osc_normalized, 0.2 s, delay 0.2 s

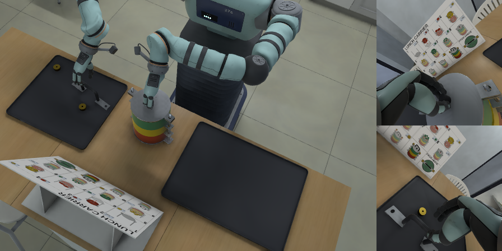R 543 -349 103, 0 0 -100, 97 -24 0, 27, tips 13 20 104, 20 59 105, 6 59 105. L 570 -72 186, -1 0 -100, -97 -23 1, 13, tips 13 -26 105, 20 -51 105, 6 -52 105. Base. Camera 1118 222 1125, -48 -13 -87, -40 91 8

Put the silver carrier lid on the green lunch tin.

[0.000, 0.000, 0.000, 0.000, 0.000, 0.000, 0.34, 0.000, 0.000, 0.000, 0.000, 0.000, 0.000, 0.000, 0.000, 0.000, 0.000, 0.000, 0.000, 0.000, 0.000, 0.000, 0.51, 0.000, 0.012, 0.002, 0.000, -0.018, 0.001, 0.000, -0.017, 0.002, 0.000, 0.000, 0.000]
